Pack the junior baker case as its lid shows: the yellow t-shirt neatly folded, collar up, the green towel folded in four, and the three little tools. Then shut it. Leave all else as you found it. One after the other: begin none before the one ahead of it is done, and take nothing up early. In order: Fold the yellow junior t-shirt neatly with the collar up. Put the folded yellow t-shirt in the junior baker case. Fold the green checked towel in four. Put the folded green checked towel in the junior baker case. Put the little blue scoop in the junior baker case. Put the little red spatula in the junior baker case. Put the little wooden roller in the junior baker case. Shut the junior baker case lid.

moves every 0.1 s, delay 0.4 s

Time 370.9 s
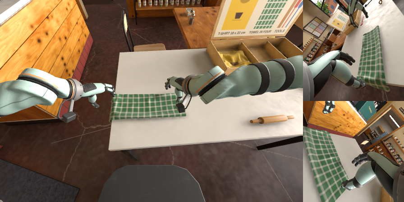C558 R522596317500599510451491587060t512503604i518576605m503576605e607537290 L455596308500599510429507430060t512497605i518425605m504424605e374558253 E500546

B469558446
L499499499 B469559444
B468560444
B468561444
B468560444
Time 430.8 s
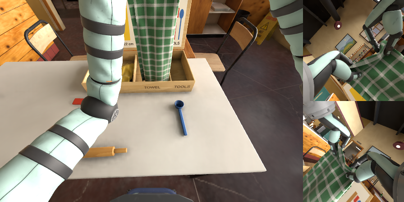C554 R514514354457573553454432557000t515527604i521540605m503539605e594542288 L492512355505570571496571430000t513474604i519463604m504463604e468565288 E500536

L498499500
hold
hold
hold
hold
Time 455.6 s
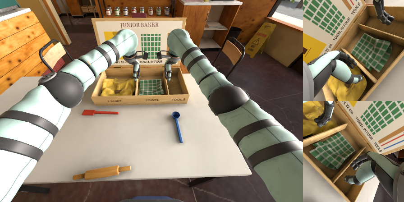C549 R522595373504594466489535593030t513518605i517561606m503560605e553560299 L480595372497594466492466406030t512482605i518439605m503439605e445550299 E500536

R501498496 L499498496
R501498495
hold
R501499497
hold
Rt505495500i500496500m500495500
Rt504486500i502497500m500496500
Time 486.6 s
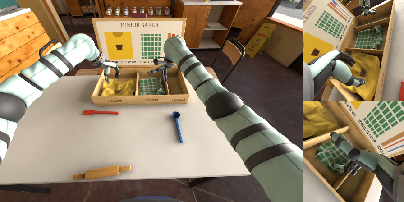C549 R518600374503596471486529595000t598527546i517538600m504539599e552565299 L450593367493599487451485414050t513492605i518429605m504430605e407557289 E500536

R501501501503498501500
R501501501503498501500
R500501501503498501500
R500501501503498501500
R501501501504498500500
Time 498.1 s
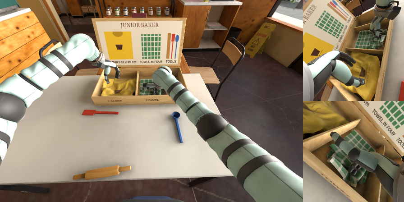C549 R505627369493598480495520598000t598527546i517538600m504538599e549583292 L450593367493599487451485414050t513492605i518429605m504430605e407557289 E500536

R495498498501500501500
R495498498501500502500
R496498497
R496498497500501501500
R496498498501501501500
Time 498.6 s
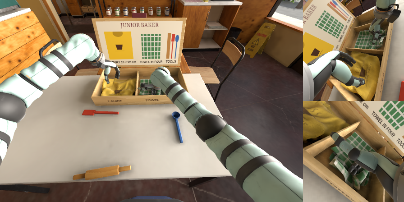C549 R502627370491598482496518598000t598527546i517538600m504538599e548583292 L450593367493599487451485414050t513492605i518429605m504430605e407557289 E500536

R496498498501500502500
R496498497
R496498497500500501500
R495498498501500501500
R495498498501500502500
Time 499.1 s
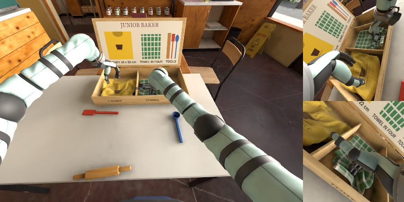C549 R499627369488598483497516599000t598527546i517538600m504539599e547583291 L450593367493599487451485414050t513492605i518429605m504430605e407557289 E500536

R496498497
R496498497500500501500
R496498497500500501500
R496498497
R496498497500500501500
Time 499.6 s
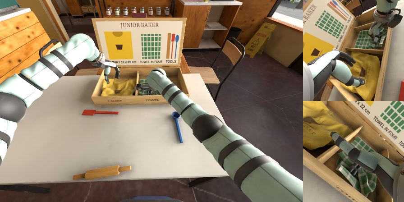C549 R496627369486598484496515599000t598527546i517538600m504539599e546583291 L450593367493599487451485414050t513492605i518429605m504430605e407557289 E500536

R496498497
R495498497
R495498497
R496498497500500501500
R496498496
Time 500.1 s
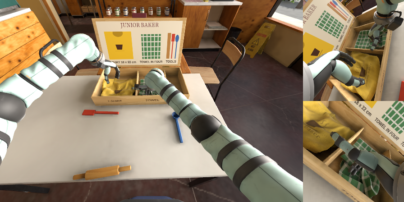C549 R493627369484597484496516599000t598527546i517538600m504539599e544582291 L450593367493599487451485414050t513492605i518429605m504430605e407557289 E500536

R496498496500500501500
R496498496
R497498495
R498498495499500500500
R498498495498499500500
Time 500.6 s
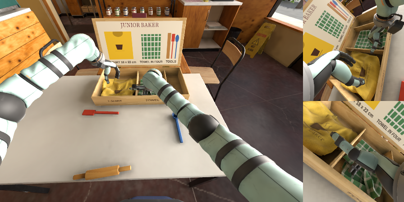C549 R489627368483597484496516599000t598527546i517538600m504539599e542582291 L450593367493599487451485414050t513492605i518429605m504430605e407557289 E500536

R498497494498499501500e499495502
R499497493498500501500e501497502
R500498494498500500500
R500498495
hold
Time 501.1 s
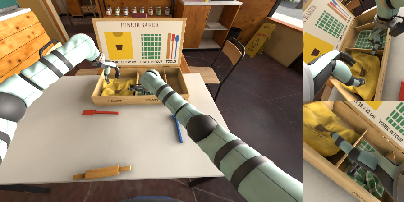C549 R487627366483597482495517598000t598527546i517538600m504539599e541581290 L450593367493599487451485414050t513492605i518429605m504430605e407557289 E500536

hold
hold
R502493498
R502488499500500499500
R501486499
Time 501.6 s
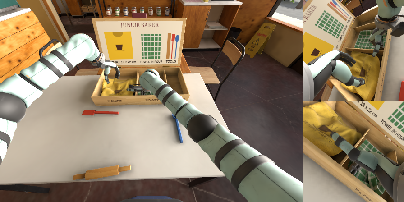C549 R486626364483596480495520598000t598527546i517538600m504539599e541581291 L450593367493599487450485414050t513492605i518429605m504430605e407557289 E500536

R501485499500499499500
R502483500
R503481500500500499500
R505479500500500498500
R507477501499499497500
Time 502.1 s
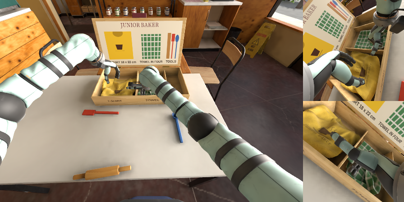C549 R486622365484597480495520598000t598527546i517538600m504539599e541580291 L450593367493599487450485414050t513492605i518429605m504430605e407557289 E500536

R512476502498498496500
R518475502498497495500
R524477502498497495500
R527479502498497495500
R528484501497497496500
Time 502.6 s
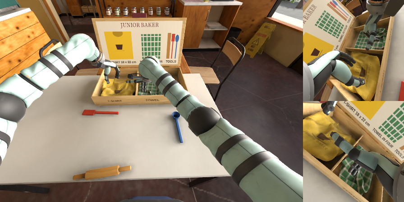C549 R489612366488597478494521598000t598527546i517538600m504539599e541575293 L450593367493599487451485414050t513492605i518429605m504430605e407557289 E500536

R529488501497497497500
R528490502497497497500
R528492502497497498500
R526493500497497498500
R525494500497497498500
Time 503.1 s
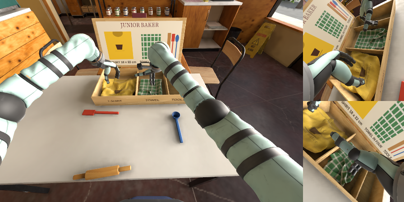C549 R502602368498596474491526596000t598527546i517538600m504539599e545570296 L450593367493599487450485414050t513492605i518429605m504430605e407557289 E500536

R523495500498498499500
R520496500498498499500
R518497499
R516497499499499499500
R514498499499498499500
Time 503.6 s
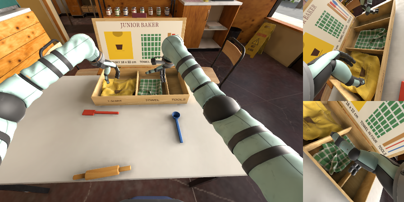C549 R517598370503595469486531594000t598527546i517538600m504539599e552568298 L450593367493599487451485414050t513492605i518429605m504430605e407557289 E500536

R512498498499499499500
R507498498
hold
hold
hold
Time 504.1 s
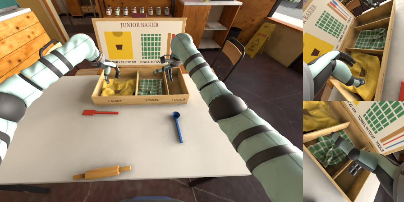C549 R525598371505594467484534593000t598527546i517538600m504539599e556567298 L450593367493599487451485414050t513492605i518429605m504430605e407557289 E500536

hold
Rt496495512i501514504m499514504
Rt481486533i501533505m499532506
Rt461479547i500533505m500535505
Rt438478545i500528502m500532502
Rt431479527i500523499m500520501
Rt452485510m500515499
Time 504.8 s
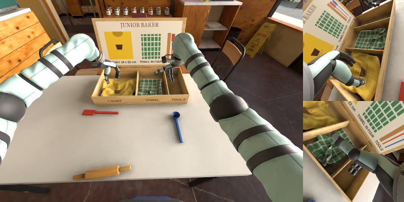C549 R526598371506594466484534593003t598526548i517541601m504541600e556567298 L450593367493599487451485414050t513492605i518429605m504430605e407557289 E500536

Ri500509498m500508499
Rt495495499
Rt497498500
hold
Rt498503501i500497501m500497500 Lt500497500i500503500m500503500
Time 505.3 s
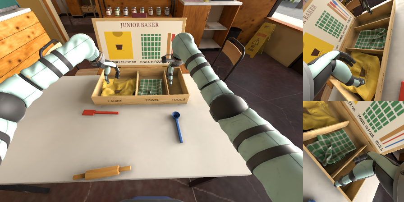C549 R526598371506594466484534593079t521494604i518586605m503585606e556567298 L450593366493599487451485414050t513492605i518429605m504430605e407557289 E500536

R502499497t499508501i500492501m500491500 L504499499t500492500i500509500m500509500
Rt499513501i500488501m500488500 L507499500501499500500t500488500i500512500m500512500
R502498497t500514501i500489500m500488500 L508499501501498500500t500499500i500501500m500501500
R502498497t500511500i500490500m500489500 L508499501501498500500t500494499i499503500m500501499
R502498497t500503500i500499500m500498500 L509500501502498500500t500497500i500504500m500503500
R503498497500501500500t500501500i500500499m500499500 L511500502502497500500i500505500
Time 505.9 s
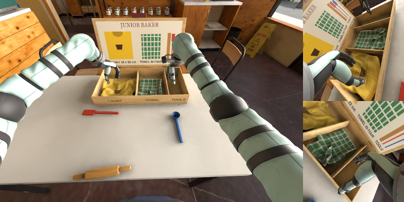C549 R527598371506594466484534593081t513492604i518585605m503586605e557567298 L451593367493599487450485414044t513489605i518433605m504433606e407557289 E500536

R503498497t500501500i500501500m500499500 L512500502502497500500t500501500i500501500m499500500
R503498496t500507500i500496500m500497500 L513501503502497500500t500494499i500504499m500502499
R503498496500501500500t500501500i500497500m500498500 L514502503502497500500t500498500i500501500m500501500
R503498497t500501500 L515502504502496500500t500497500i500502500m500502500
R503498497500501500500t500499500m500499500 L516503504503495500500t500493498i500504499m500503499
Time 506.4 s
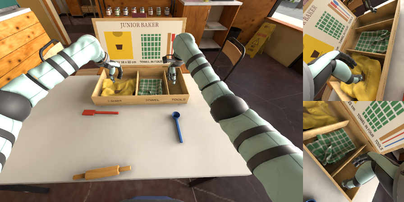C549 R527598371506594466485534593056t513506605i518574606m503574605e557568298 L455594368493599489454487412028t513481605i518441605m504441606e410558290 E500536

R504498496 L517504504503495500500t500501500i500499500m500501500
R504497496500501500500 L518505505503495500500t500502500
R504498496 L519506506503495500500t500504501
R504498496500501500500 L520506506504495500500
R505497496500502500500 L521506506505494500500
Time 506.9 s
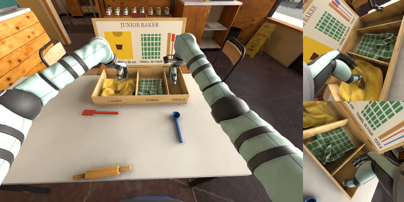C549 R529598370505594466486534593050t513508605i518571605m503571605e558569298 L463596371494600493461491408021t513477604i518444605m504443605e415559292 E500536

R504497496 L522508507505494500500
R504498496500501500500 L522509507506494500500
R504498496500501500500 L521510507506494500500
R504498496500501500500 L519511507505494500500
R503498496500501500500 L515511505505495500500
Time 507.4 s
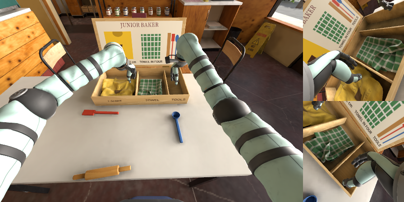C549 R531597369504594466489534593050t513508605i518571605m503571605e560570298 L474600376494600498470496405024t513479604i518442605m504443605e424561295 E500536

R503498497500501500500 L512511503505495500500
R503498497500501500500 L507511501504496500500
R503497496500501500500e504498501 L503510500503497500500
R502497496500501500500 L501510499502498500500
R502498497 L500511498
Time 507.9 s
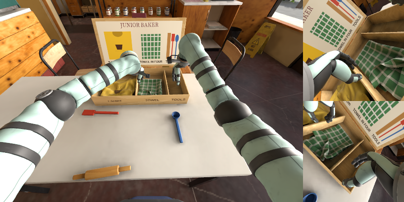C549 R532597368504594466490534593050t513508605i518571605m503571605e561572297 L484607381494600507481505402024t513479604i518442605m504443605e435564297 E500536

R502498497 L500510499
R502498497500501500500 L500509499
L500508498
R501498498 L500507498
R501498497 L500507498
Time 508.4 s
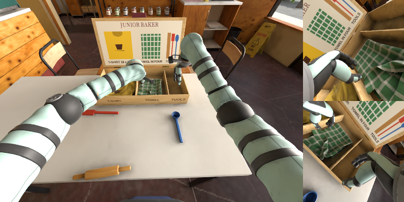C549 R534597367503594466492534594050t513508605i518571605m503571605e563572297 L486614382493599511486510401024t513479604i518442605m504443605e438567296 E500536

R501498497 L499506498
R501498498 L499503498
hold
hold
hold
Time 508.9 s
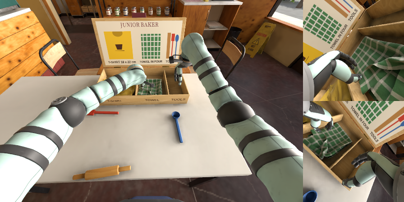C549 R535597367503594466493534594050t513508605i518571605m503571605e564573297 L487619382493599511486510401024t513479604i518442605m504443605e440570296 E500536

hold
hold
R499498498 L499497498
L498497498
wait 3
L500501498
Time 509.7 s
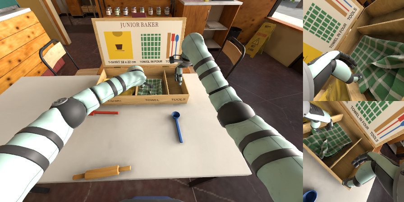C549 R535596367503594466493534594050t513508605i518571605m503571605e564573297 L486620382493599511486510401024t513479604i518442605m504443605e440570296 E500536

L500503498
L500503498
L500503498
L500504498
L500504498
L500503497
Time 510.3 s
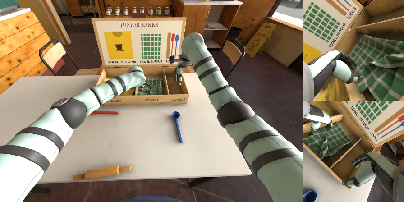C549 R535596367503594466493534594050t513508605i518571605m503571605e564573297 L486621382493599511486510401024t513479604i518442605m504443605e440571295 E500536

L500503497
L500503498
L500503498
L500501498
hold
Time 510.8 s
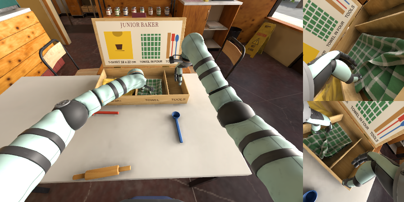C549 R535596367503594466493534594050t513508605i518571605m503571605e564573297 L486624382493599511486510401024t513479604i518442605m504443605e440572295 E500536

R499499498
hold
Lt500497500i500502500m500503500
Lt500495500i500504500m500505500
Lm500505500
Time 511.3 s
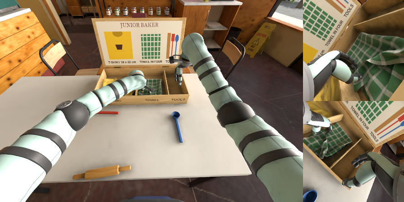C549 R535596367503594466493534594050t513508605i518571605m503571605e564573297 L487626382493599511486510401024t513479604i518442605m504443605e441573295 E500536

Lt500496500i500504500m500505500
Lt500496500i500504500m500505500
Lt501496500i500504500m500505500
Lt501496500i500504500m500505500
Lt501496500i500504500m500505500
